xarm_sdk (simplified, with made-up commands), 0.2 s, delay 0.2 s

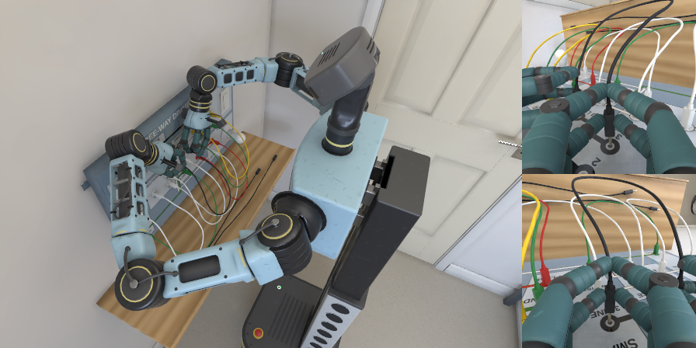R 475 -33 329, -1 34 -94, -2 94 34, 0, tips 19 -3 132, 19 8 132, -19 12 131, -19 -10 130. L 477 58 347, -3 -61 -79, 4 79 -62, 0, tips 19 4 132, 19 -7 132, -19 -11 131, -19 12 131. Base. Camera 2 545 1016, 26 -62 -74, -90 -43 5
right.set_servo_cartesian([474.5, -33.1, 329.4, 159.9, -0.3, -178.7])
right.set_gripper_position(0)
right.move_thumb(18.9, -2.6, 132.1)
right.move_index(18.6, 7.6, 132.2)
right.move_middle(-18.6, 12.3, 130.6)
right.move_ring(-18.6, -10.2, 130.5)
left.set_servo_cartesian([477.4, 57.7, 347.0, -142.0, 0.2, 177.2])
left.set_gripper_position(0)
left.move_thumb(18.5, 3.9, 131.6)
left.move_index(18.6, -6.8, 132.0)
left.move_middle(-18.6, -10.7, 130.7)
left.move_ring(-18.6, 11.9, 130.6)
base.move(0.0, 0.0, 0.0)

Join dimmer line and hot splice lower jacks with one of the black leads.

right.set_servo_cartesian([481.6, -32.8, 330.6, 160.0, 2.5, -179.8])
right.move_thumb(18.8, 13.0, 123.8)
right.move_index(18.6, -15.8, 119.7)
right.move_middle(-18.6, -6.4, 121.8)
right.move_ring(-18.6, 8.2, 121.7)
left.set_servo_cartesian([485.0, 57.2, 346.1, -142.1, 3.0, 179.0])
left.move_thumb(18.4, -11.0, 123.4)
left.move_index(18.6, 15.4, 119.4)
left.move_middle(-18.6, 8.5, 121.0)
left.move_ring(-18.6, -7.0, 121.8)
base.move(0.1, 0.0, 0.0)
